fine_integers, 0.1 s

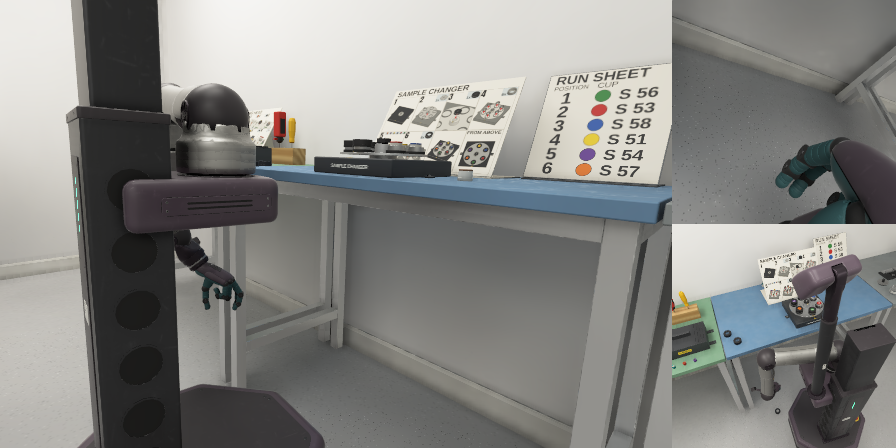R 198 334 422, 0 0 -100, 87 -50 0, 62, tips 15 8 124, 24 85 125, 7 85 126, -9 40 66, -21 39 59. Base. Camera -217 -698 861, 62 77 -17, 78 -62 3
19810,33400,42243,27169,15685,-3,6176,1529,841,12437,2364,8504,12512,659,8531,12554,-946,3964,6593,-2149,3923,5925,0,0,0

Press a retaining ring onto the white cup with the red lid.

19818,33447,39494,27161,15684,-5,6181,1532,839,12438,2360,8440,12509,653,8459,12548,-959,3985,6642,-2138,3956,6003,-14,-4,1
